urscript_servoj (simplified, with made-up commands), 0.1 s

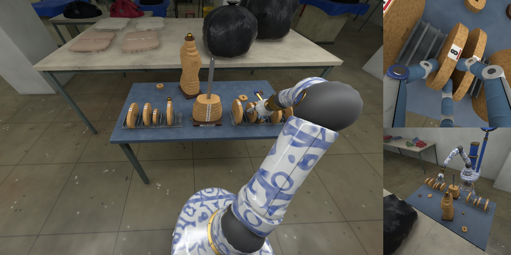R joints 47 28 13 101 32 24 31, 579 -290 86, 59 -5 -81, -7 -100 1, 30, tips 0 -23 146, 20 11 147, -20 11 147. Torso joints 342. Base. Head -7 49. Camera 18 141 644, 66 -8 -75, -12 -99 0
servoj([0.8137, 0.4915, 0.2231, 1.7628, 0.5589, 0.4102, 0.5364])
rq_move(201)
set_thumb([0.000, -0.023, 0.146])
set_index([0.020, 0.011, 0.147])
set_middle([-0.020, 0.011, 0.147])
set_torso([0.342])
set_base([0.000, 0.000, 0.0000])
set_head([-0.1208, 0.8491])

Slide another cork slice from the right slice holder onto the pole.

rq_move(217)
set_thumb([0.000, -0.019, 0.146])
set_index([0.015, 0.009, 0.147])
set_middle([-0.016, 0.008, 0.147])
set_base([0.000, 0.000, -0.0001])
set_head([-0.1190, 0.8496])
